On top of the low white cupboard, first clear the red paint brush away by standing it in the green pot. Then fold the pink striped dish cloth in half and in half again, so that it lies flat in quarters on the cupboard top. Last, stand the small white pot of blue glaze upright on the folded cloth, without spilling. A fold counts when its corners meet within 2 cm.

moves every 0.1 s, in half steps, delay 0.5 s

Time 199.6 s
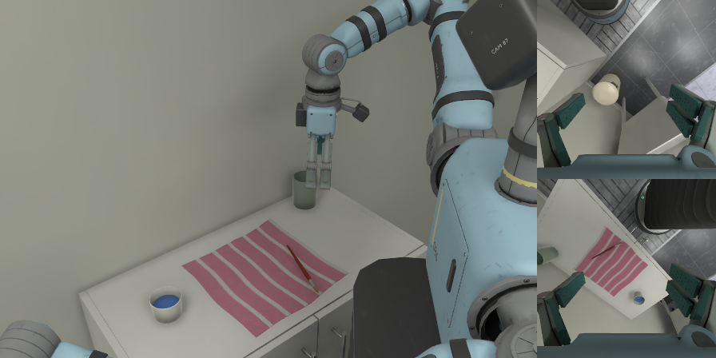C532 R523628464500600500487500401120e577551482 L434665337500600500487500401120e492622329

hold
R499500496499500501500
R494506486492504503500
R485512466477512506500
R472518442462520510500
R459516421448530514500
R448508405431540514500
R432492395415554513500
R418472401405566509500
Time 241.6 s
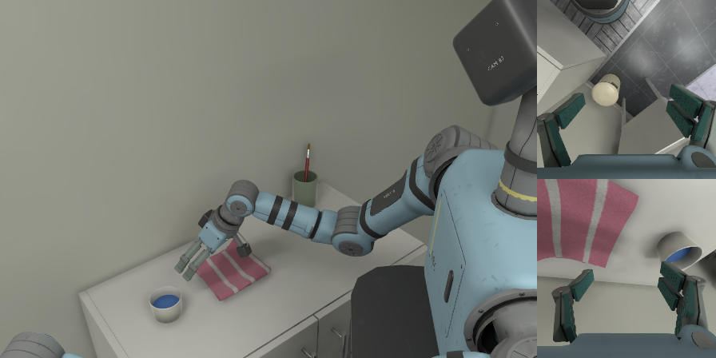C532 R456697481454588514447485416100e540657459 L434670337500600500487500401120e492626329

R522538538493514493500
R514540522
R504536510
R497530503
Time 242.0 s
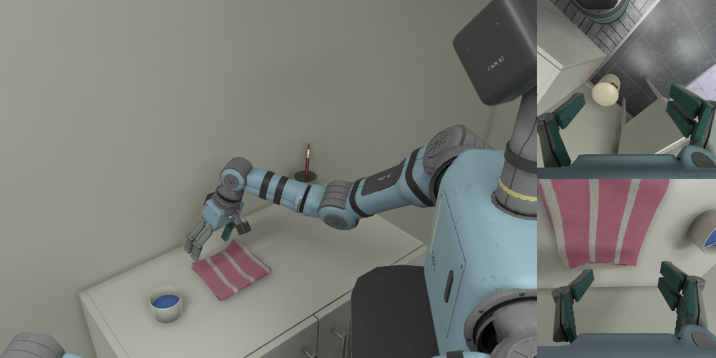C532 R461699497468595508430482430100e533645467 L434670337500600500487500401120e492626329

R497524500
R497514500
R499506499501500499500
hold
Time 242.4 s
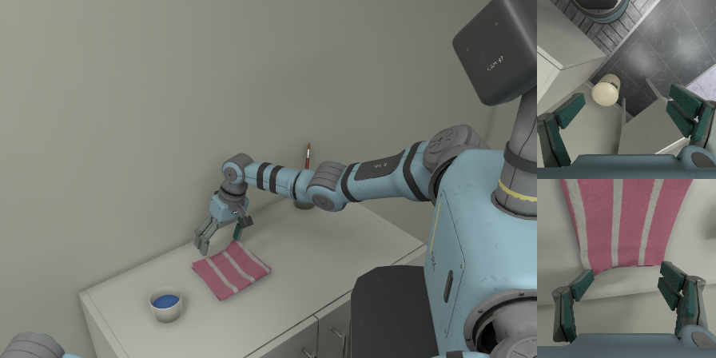C532 R465707504473596504424482438100e529640468 L434670337500600500487500401120e492626329

hold
R499472499503496503500
R497444492504492504500
R492438468511484508500
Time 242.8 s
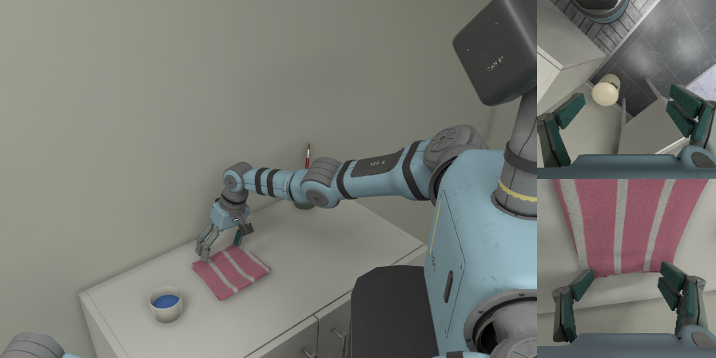C532 R465711504473596505424482437100e526637467 L434670337500600500487500401120e492626329

R485446444517476514500
R479460424519472518500
R475472417519472521500
R475480414519472521500
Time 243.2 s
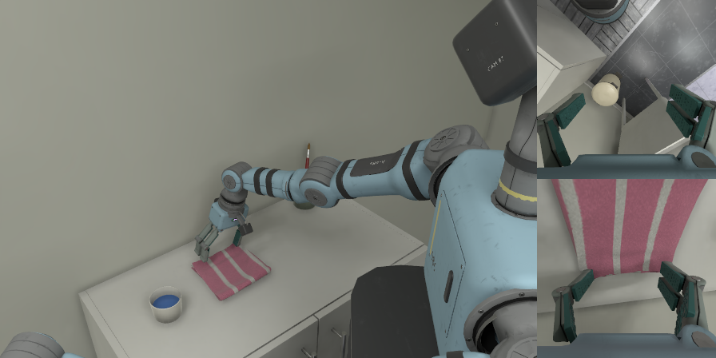C532 R464707504473596506425483436100e531642468 L434670337500600500487500401120e492626329

R473482413519472521500
R472488409519472521500
R472498406520470519500
R473504407520470519500
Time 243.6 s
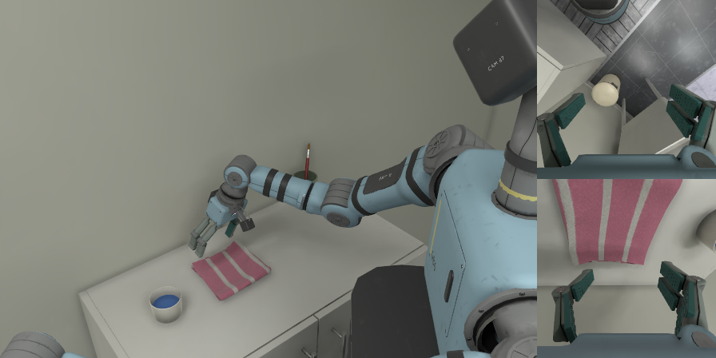C532 R461697492461591513439485423100e540654464 L434670337500600500487500401120e492626329

R472506409519472518500
R476506421517476517500
R481504439514482514500
R490502465507488510500
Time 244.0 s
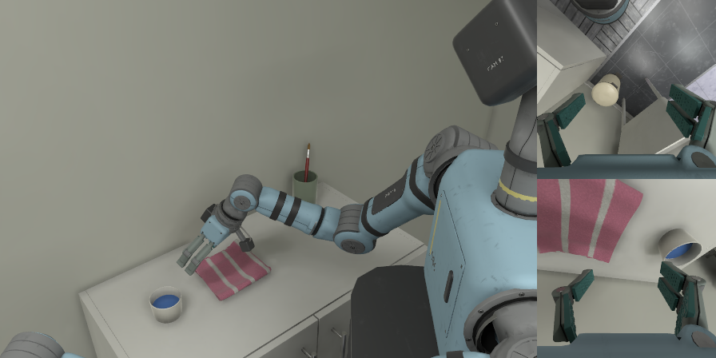C532 R455694474446582516457490410100e544663451 L434670337500600500487500401120e492626330

R497500489
hold
hold
R489518503
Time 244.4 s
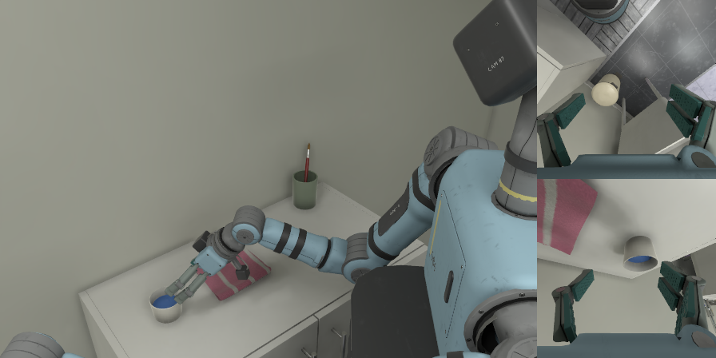C532 R450695456433573516476499403100e546668437 L434670337500600500487500401120e492626329

R475536506
R466548506
R465552508
R470544508
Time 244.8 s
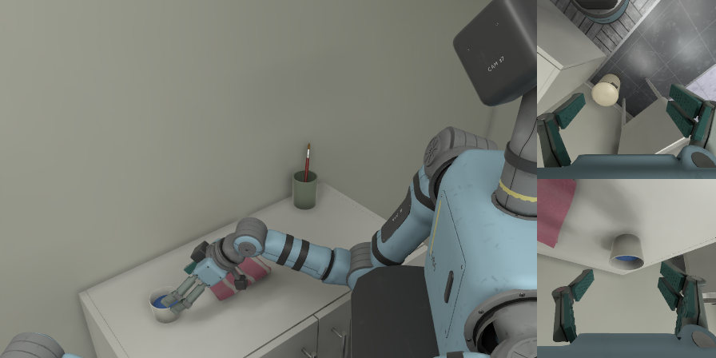C532 R449695453431571515479500402100e546669436 L434670337500600500487500401120e492626329

R480530506
R492514503
hold
hold
